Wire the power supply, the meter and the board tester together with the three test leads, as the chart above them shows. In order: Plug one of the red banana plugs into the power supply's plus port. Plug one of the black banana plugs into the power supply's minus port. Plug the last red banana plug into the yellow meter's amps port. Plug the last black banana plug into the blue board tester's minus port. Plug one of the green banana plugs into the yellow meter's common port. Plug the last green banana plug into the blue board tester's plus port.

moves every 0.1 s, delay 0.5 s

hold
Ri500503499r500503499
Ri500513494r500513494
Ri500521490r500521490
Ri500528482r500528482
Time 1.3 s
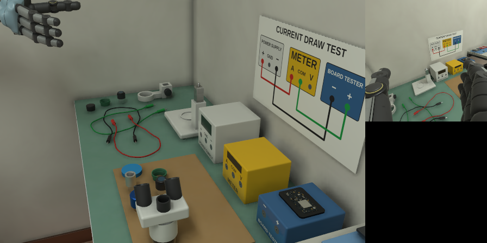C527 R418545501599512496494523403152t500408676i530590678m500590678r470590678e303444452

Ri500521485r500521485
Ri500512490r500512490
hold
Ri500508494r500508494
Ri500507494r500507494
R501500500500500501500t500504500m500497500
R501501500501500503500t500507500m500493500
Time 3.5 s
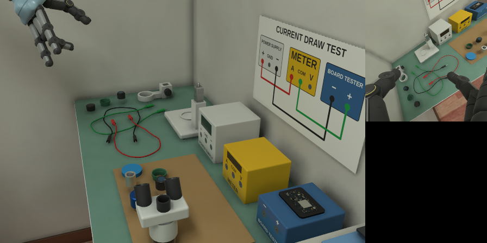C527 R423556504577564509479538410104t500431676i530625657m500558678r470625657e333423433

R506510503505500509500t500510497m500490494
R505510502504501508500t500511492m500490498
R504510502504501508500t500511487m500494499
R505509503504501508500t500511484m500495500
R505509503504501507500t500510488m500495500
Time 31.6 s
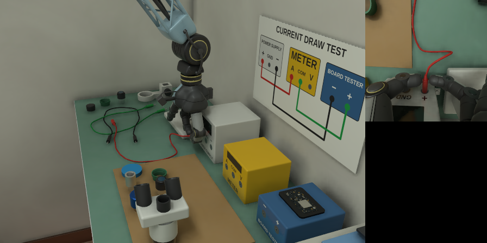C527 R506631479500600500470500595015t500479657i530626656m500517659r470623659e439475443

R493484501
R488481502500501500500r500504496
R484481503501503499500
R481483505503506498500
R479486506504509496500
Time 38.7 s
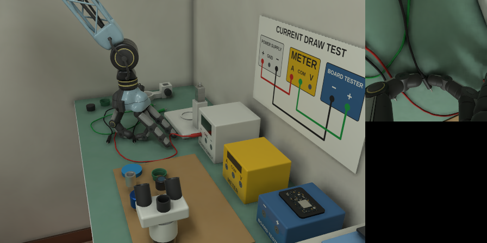C527 R461640495503600497594496467010t500480657i530625656m500513660r470625657e390479483

Ri500492505r500492505
Ri500504497m500472480r500502498
Rt500517490i500516487r500515487
Ri500517486r500517486
Ri500514487m500471479
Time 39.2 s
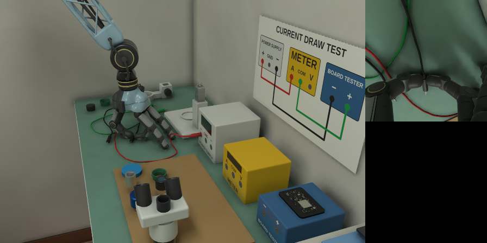C527 R461641495504600497594496467003t500483655i530616664m500510658r470615665e390479484

Ri500503497r500504496
Ri500498502r500499502
Rr500497503
hold
hold
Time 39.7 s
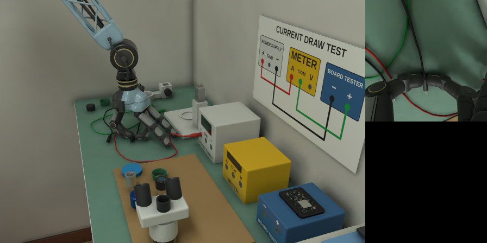C527 R461640495504600497594495467003t500484656i530626656m500510659r470624657e389479484

hold
R500495500
R500487500e492493499
R500480500
R499479500
R500487499
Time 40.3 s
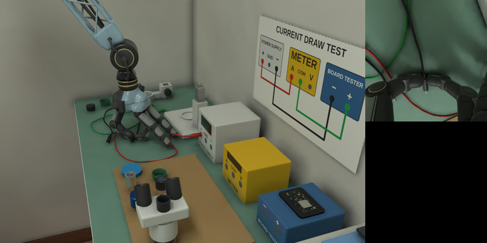C527 R461640495504600497594495467003t500484656i530626656m500510659r470626656e390479483

R500495499
hold
hold
R501499499501499500500
R502497498502497499500
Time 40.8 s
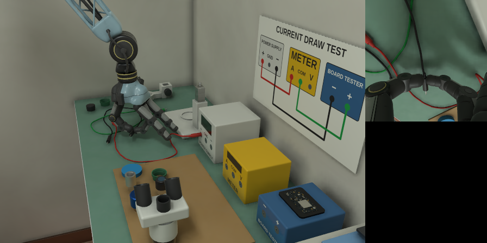C527 R461635495504600497594495467003t500483656i530626656m500510659r470625656e386475482

R504495496504493498500
R506493494506490496500
R508490492507487495500
R508489491508485494500
R508490493507486494500e530474465
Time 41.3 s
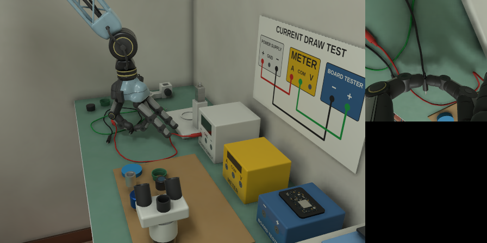C527 R461632495504600498595496468003t500483656i530626656m500510659r470625656e386474482

R507491493505489495500e523481471
R505493495504490495500e522484472
R505493495504490495500e528484466
R506493493503491495500e532486462
R506493494502491495500e531488462
